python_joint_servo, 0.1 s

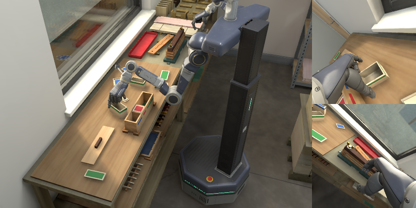R joints 86 71 -70 104 83 -77 -13, 443 -360 1031, 0 0 -100, 91 42 0, 43, tips 15 17 125, 23 76 125, 7 76 125, -10 41 66, -22 39 60. L joints 38 27 -11 92 -26 -96 49, 434 504 901, 0 1 -100, -11 -99 -1, 72, tips 15 12 123, 16 -106 124, 6 -44 77, -10 -40 66, -21 -39 60. Torso joints 600. Base. Camera -696 1473 2117, 50 -58 -64, -77 -64 -2
right.servo_j([1.508, 1.239, -1.221, 1.813, 1.456, -1.346, -0.229])
right.gripper.move(0.043)
right.move_thumb(0.015, 0.017, 0.125)
right.move_index(0.023, 0.076, 0.125)
right.move_middle(0.007, 0.076, 0.125)
right.move_ring(-0.010, 0.041, 0.066)
right.move_little(-0.022, 0.039, 0.060)
left.servo_j([0.657, 0.477, -0.194, 1.606, -0.448, -1.672, 0.854])
left.gripper.move(0.072)
left.move_thumb(0.015, 0.012, 0.123)
left.move_index(0.016, -0.106, 0.124)
left.move_middle(0.006, -0.044, 0.077)
left.move_ring(-0.010, -0.040, 0.066)
left.move_little(-0.021, -0.039, 0.060)
torso.move(0.600)
base.move(0.000, 0.000, 0.000)

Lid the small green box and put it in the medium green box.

right.move_thumb(0.015, 0.018, 0.125)
right.move_index(0.024, 0.076, 0.125)
right.move_middle(0.007, 0.075, 0.125)
right.move_little(-0.021, 0.039, 0.059)
left.move_thumb(0.015, 0.013, 0.123)
left.move_index(0.015, -0.106, 0.124)
left.move_middle(0.006, -0.044, 0.074)
